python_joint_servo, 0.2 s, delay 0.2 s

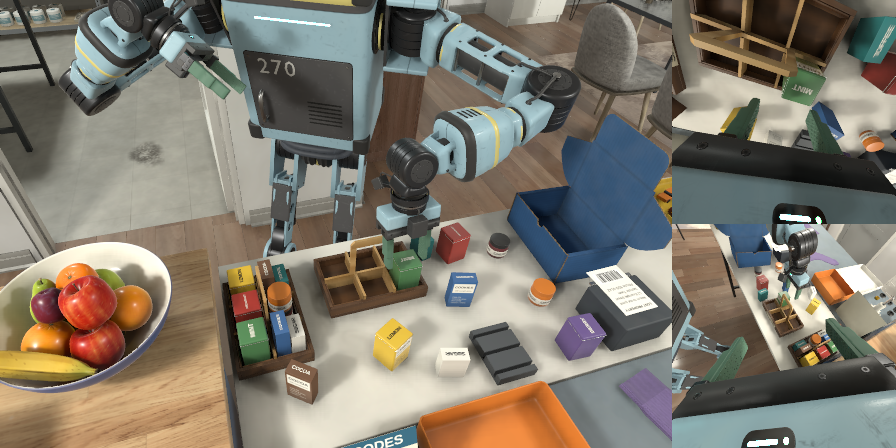R joints 73 35 -35 129 -86 78 -29, 350 -43 394, 8 81 -58, 91 18 38, 110. L joints 88 62 -89 114 -109 82 -90, 430 328 125, 12 9 -99, -59 81 0, 66. Torso joints 500. Base. Camera 1069 342 786, -71 -18 -68, -25 97 1
right.servo_j([1.270, 0.620, -0.616, 2.254, -1.504, 1.365, -0.504])
right.gripper.move(0.110)
left.servo_j([1.537, 1.085, -1.558, 1.987, -1.908, 1.427, -1.575])
left.gripper.move(0.066)
torso.move(0.500)
base.move(0.000, 0.000, 0.000)

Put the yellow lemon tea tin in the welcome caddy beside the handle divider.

right.servo_j([1.269, 0.620, -0.615, 2.253, -1.503, 1.365, -0.505])
left.servo_j([1.561, 0.848, -1.522, 1.618, -1.937, 1.478, -1.437])
left.gripper.move(0.079)
